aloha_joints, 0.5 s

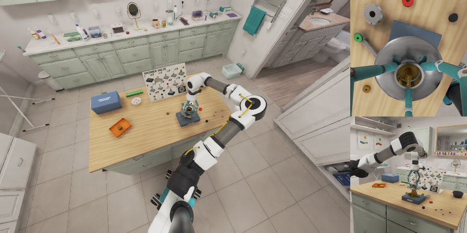R joints 42 129 -57 101 -62 75 30, 250 -618 1028, 0 1 -100, -62 79 0, 47, tips 0 -29 198, 26 16 199, -27 15 199. Torso joints 327. Base. Head -59 58. Camera 55 -71 1838, 27 -45 -85, -85 -52 0
[0.729, 2.250, -0.986, 1.768, -1.085, 1.311, 0.523, 0.27, 0.000, -0.029, 0.198, 0.026, 0.016, 0.199, -0.027, 0.015, 0.199, 0.327, 0.000, 0.000, 0.000, -1.025, 1.014]

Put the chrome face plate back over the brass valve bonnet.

[0.725, 2.242, -0.994, 1.767, -1.090, 1.301, 0.527, 0.19, 0.000, -0.011, 0.194, 0.001, 0.000, 0.190, -0.001, -0.001, 0.190, 0.327, 0.000, 0.000, 0.000, -1.024, 1.014]
